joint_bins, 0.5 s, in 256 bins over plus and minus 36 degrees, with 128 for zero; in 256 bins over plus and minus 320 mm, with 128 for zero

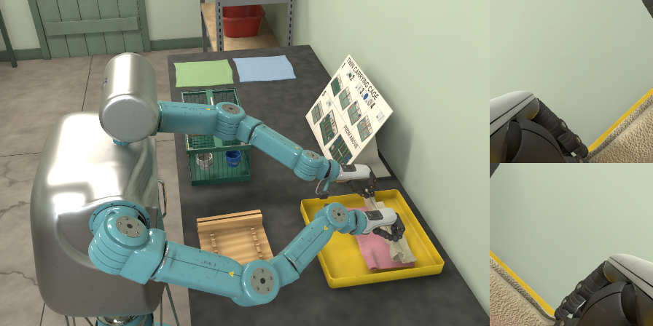R joints 68 9 -57 60 -5 -46 60, 765 -79 896, 53 1 -85, 85 3 53, 0, tips 15 38 124, 22 51 126, 3 46 124. L joints 84 17 -90 63 7 -43 84, 766 100 895, 53 -3 -85, -85 3 -53, 0, tips 16 -35 125, 22 -51 126, 3 -49 126. Torso joints 250. Base. Camera 222 -948 1855, 12 79 -60, 99 -16 -1

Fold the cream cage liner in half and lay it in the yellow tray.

118 134 128 146 139 112 121 0 128 128 128 128 128 128 128 128 128 123 135 127 146 140 116 121 0 128 128 128 128 128 128 128 128 128 128 128 128 128
